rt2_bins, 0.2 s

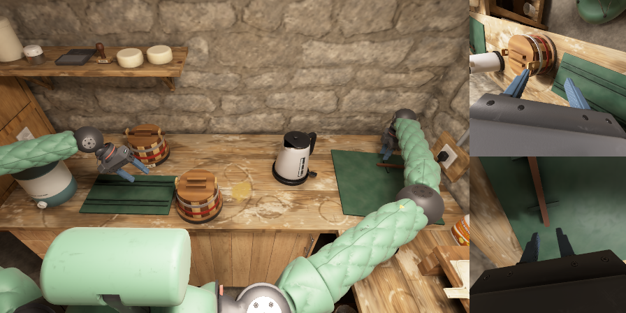R 770 -941 1005, -1 0 -100, -99 16 1, 33. L 574 149 1146, -3 -56 -83, 4 82 -56, 70. Base. Camera -91 -176 1873, 71 -4 -70, -5 -100 0

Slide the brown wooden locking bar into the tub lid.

0 128 128 119 128 128 127 178 128 128 128 128 128 128 92 128 128 128
